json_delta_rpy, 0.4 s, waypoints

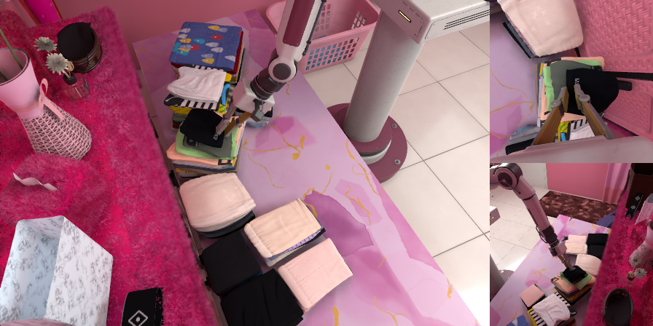R 684 118 220, 58 -13 -80, 78 -17 60, 16. Camera 831 729 1019, -17 -50 -85, -93 37 -4

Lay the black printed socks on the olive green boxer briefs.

{"arm": {"position": {"x": -2.1, "y": 1.7, "z": -6.3}, "rotation": {"roll": 0.1, "pitch": -0.1, "yaw": 0.0}, "grip": 0.18}}
